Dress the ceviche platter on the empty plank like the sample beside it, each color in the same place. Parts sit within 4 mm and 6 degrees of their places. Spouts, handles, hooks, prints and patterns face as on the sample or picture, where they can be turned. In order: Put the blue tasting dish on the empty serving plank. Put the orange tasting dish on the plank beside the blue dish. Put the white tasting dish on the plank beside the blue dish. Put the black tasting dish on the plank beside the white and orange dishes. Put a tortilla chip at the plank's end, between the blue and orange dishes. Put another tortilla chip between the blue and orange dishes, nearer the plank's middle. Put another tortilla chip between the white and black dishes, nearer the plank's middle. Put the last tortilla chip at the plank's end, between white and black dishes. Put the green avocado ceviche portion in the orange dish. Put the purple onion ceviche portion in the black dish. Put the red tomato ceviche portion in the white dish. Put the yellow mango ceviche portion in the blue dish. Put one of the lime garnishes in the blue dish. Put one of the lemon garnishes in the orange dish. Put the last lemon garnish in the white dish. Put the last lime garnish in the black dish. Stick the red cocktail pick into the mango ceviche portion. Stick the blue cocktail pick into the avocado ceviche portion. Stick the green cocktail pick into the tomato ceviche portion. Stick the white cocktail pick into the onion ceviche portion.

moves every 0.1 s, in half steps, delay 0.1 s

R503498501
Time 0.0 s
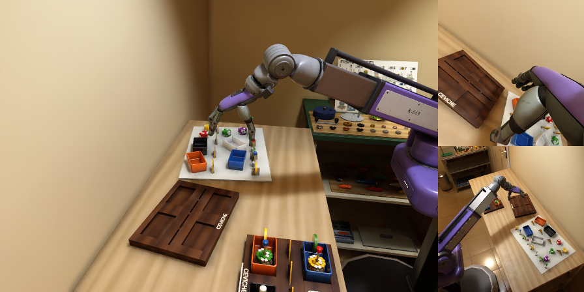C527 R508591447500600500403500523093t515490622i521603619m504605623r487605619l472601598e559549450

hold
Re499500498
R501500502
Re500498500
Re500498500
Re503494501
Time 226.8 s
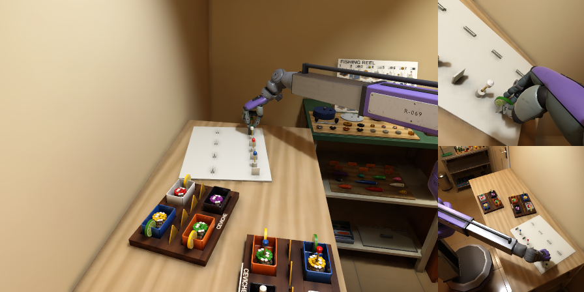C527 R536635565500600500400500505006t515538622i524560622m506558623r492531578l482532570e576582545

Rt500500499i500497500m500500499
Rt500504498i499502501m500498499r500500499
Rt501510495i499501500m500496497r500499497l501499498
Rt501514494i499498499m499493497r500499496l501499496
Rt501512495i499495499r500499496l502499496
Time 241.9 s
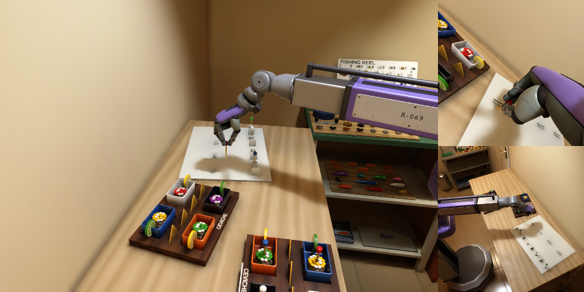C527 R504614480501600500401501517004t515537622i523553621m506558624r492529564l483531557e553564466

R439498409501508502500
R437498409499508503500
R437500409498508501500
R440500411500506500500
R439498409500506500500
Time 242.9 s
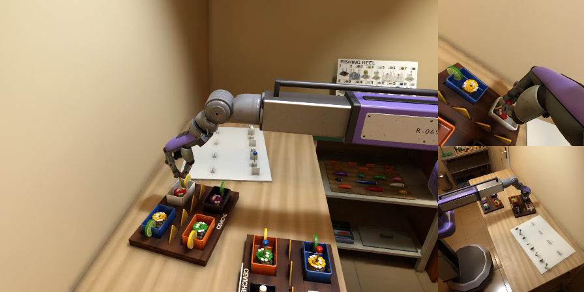C527 R471615432501600500405500530004t515537622i523553621m506558624r492529564l483531557e523565423

R452516429498504501500t499510496i500499499m500492496
R468520451t499511495i500498499
R484520474501502502500t499510496
R497516493t499508497i500499500m499492497
hold
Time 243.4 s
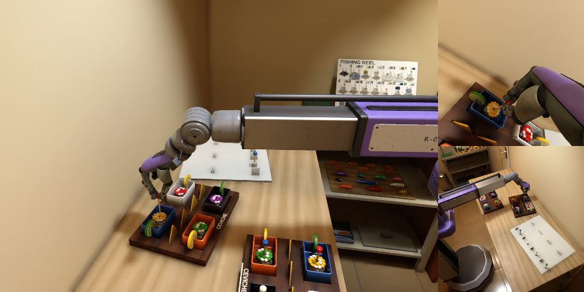C527 R460620416501600500406500534004t515537622i523554621m507558623r492529564l483531557e512569409

hold
hold
hold
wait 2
R503496503
hold
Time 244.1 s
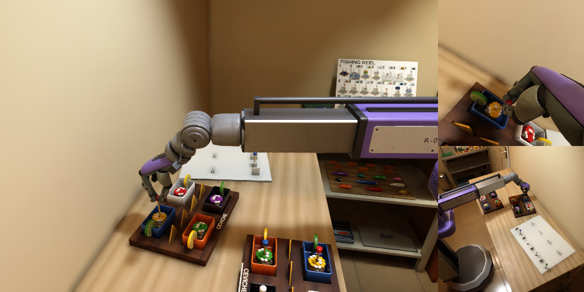C527 R459621416500600500406500534004t515537622i524554621m506558624r492529564l483531557e512570409

hold
hold
R503502503502500506500
R505506502505498511500
R504506500504498509500
R503506501
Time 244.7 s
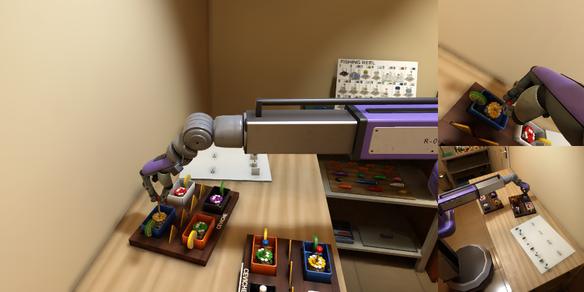C527 R460621416497600502406496533004t515537622i523554621m506558624r492529564l483531557e514571409

hold
hold
hold
R503502501501500502500
R503506501503500501500
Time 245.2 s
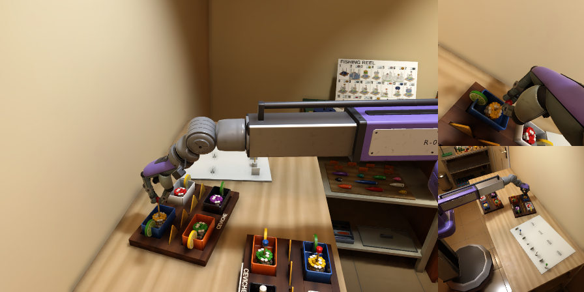C527 R460623416495600503406494533004t515537622i523554621m506558624r492529564l483531557e515573408

R503508501
R503508501t499505498m500494497r500500499
Rt500502499m500498499
Rt500499500i500501500m500501500r500500499l499500500
Rr499500500l499500500
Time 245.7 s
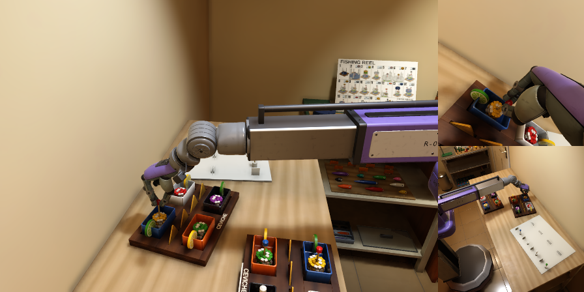C527 R460625416495600504406494533005t515536622i523554621m506558624r492529564l483531557e515575408

Rt500499500i500502501m500501500r499500500l501500500
Rm500501500r500501500l501500500
Rt500497500i500503501m500503500r501500500
Rt500494500i500508502m500507500r500500503l500500502
Rt500495500m500505499r499500507l500501506
R503498501t500498500m500502499r499501506l500501510
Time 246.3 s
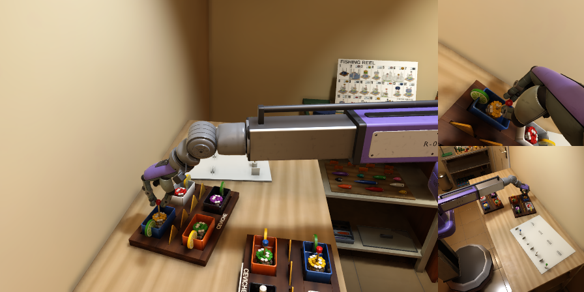C527 R460625416495600504406494533018t515530622i523562623m506565624r492529568l483531559e515575408

Rt500501500i500502500l500500506
Ri500501500r500501503l500500503
R503496501r500501503l500500505
R503484501
R503472503r500501503
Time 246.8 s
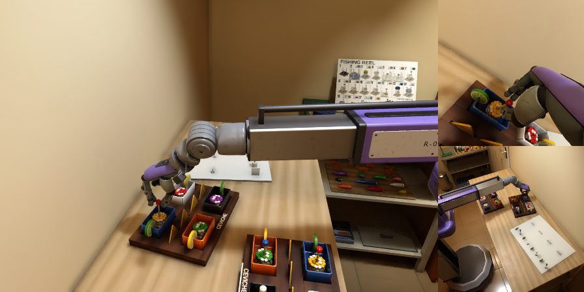C527 R460624416495600504406494533018t515531622i523564623m506565623r492531575l482531567e515574408

R513470505496500495500r500500502l500501502
R524476509491500489500r500500502l500501502
R524486509
R518494507l500501502
R512498503
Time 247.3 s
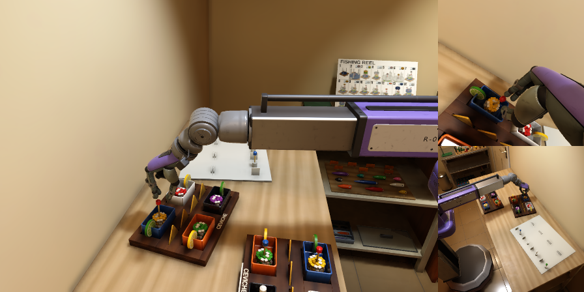C527 R463619417499600500406500533018t515531622i523564623m506565623r492531578l482532570e516569410

hold
hold
hold
R503506503
R503514503499500498500
R502514504
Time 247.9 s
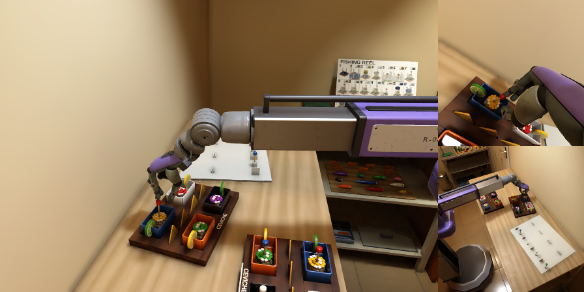C527 R464621418500600500406500533018t515531622i523564623m506565623r492531578l482532571e517569411

R501512502
R501512502
R501512502
R501512502
R501510502
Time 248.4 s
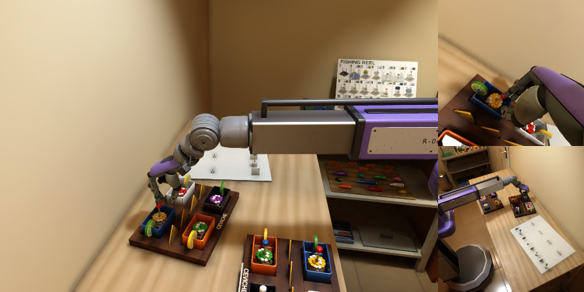C527 R464624418500600500406500533018t515531622i523564623m506565623r492531578l482532571e517572411

hold
Ri501501500
R503494501
R503484501i501502500
R500484500
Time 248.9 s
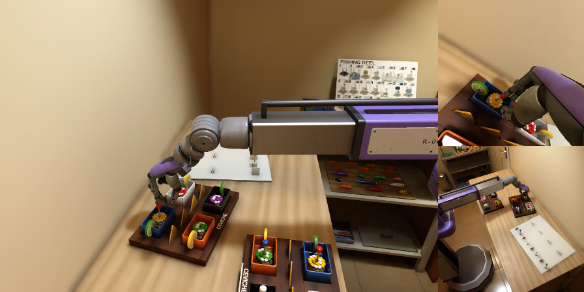C527 R464624418500600500406500533018t515531622i524564623m506565623r492531578l482532571e517573411

hold
R503496501i499500500
Ri499499500
hold
R504494505
R508488509
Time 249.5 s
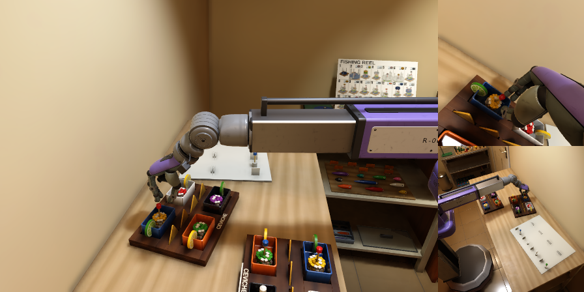C527 R464622418500600500406501533019t515531622i524564623m506565623r492531578l482532571e517571411

R523484523t500499500i500501500
R540484544500498500500
R558486564500494500500
R571490578500492500500
R578492584500492500500
